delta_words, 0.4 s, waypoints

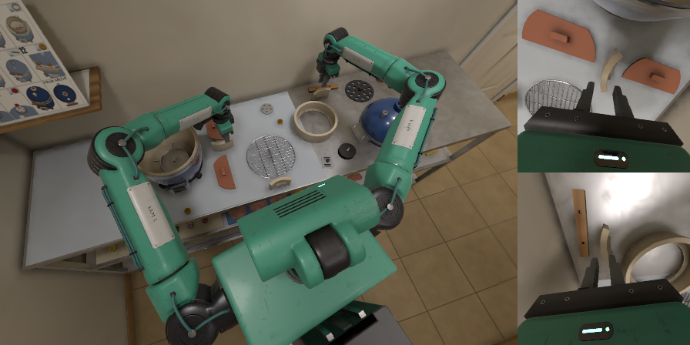R 283 833 828, -1 100 -1, 35 0 -94, 19. L -146 838 547, 0 100 -1, -44 1 90, 34. Base. Camera 940, -1 91 41, 100 1 0

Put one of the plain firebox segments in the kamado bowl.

R right 5 down 2 away 4 tipaway 0 L left 1 near 1 B500500500
